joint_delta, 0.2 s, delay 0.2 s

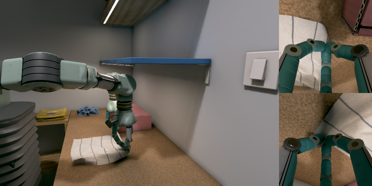R joints 100 22 -115 64 -98 90 86, 625 -184 60, 0 0 -100, -26 97 0, 0, tips 0 -10 146, 5 3 143, -6 6 144. L joints 92 5 -98 57 -116 102 59, 610 23 54, 0 0 -100, 77 64 -1, 0, tips 0 8 143, 8 -3 143, -6 -2 143. Torso joints 264. Base. Camera 529 -835 385, 23 96 -17, 97 -23 1

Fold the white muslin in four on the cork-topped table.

R530543502612486496568499t500509495i493495495m509493494 L517541507626495508554510t500486491i478511484m520510484 B500500500
